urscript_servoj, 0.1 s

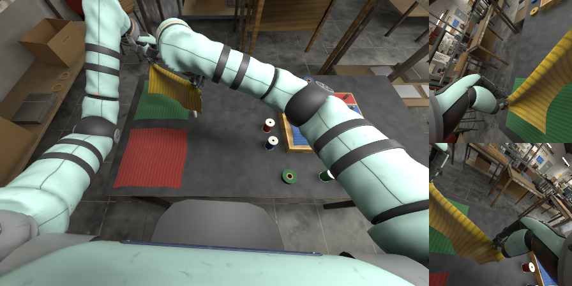R joints 83 9 -54 81 86 -138 154, 528 86 215, -1 17 -99, 87 -48 -9, 0, tips 14 38 103, 18 46 106, 2 40 105. L joints 57 24 4 81 68 -120 20, 635 256 216, -1 18 -98, -87 48 10, 0, tips 14 -39 103, 19 -45 106, 4 -37 104. Torso joints 221. Base. Camera 142 5 583, 44 3 -90, 5 -100 -1
servoj([1.4496, 0.1555, -0.9385, 1.4090, 1.5092, -2.4045, 2.6932]) # right
rq_move(255) # right
set_thumb([0.014, 0.038, 0.103]) # right
set_index([0.018, 0.046, 0.106]) # right
set_middle([0.002, 0.040, 0.105]) # right
servoj([1.0010, 0.4187, 0.0631, 1.4183, 1.1841, -2.0889, 0.3561]) # left
rq_move(255) # left
set_thumb([0.014, -0.039, 0.103]) # left
set_index([0.019, -0.045, 0.106]) # left
set_middle([0.004, -0.037, 0.104]) # left
set_torso([0.221])
set_base([0.000, 0.000, 0.0000])

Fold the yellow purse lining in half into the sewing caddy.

servoj([1.5544, 0.1185, -1.0559, 1.3663, 1.6239, -2.3538, 2.8653]) # right
set_thumb([0.018, 0.066, 0.085]) # right
set_index([0.015, 0.019, 0.092]) # right
set_middle([0.005, 0.030, 0.099]) # right
servoj([0.9766, 0.4556, 0.0885, 1.4301, 1.2554, -2.1274, 0.2816]) # left
set_thumb([0.018, -0.067, 0.085]) # left
set_index([0.015, -0.019, 0.092]) # left
set_middle([0.005, -0.028, 0.098]) # left
set_torso([0.222])
set_base([0.000, 0.000, -0.0001])
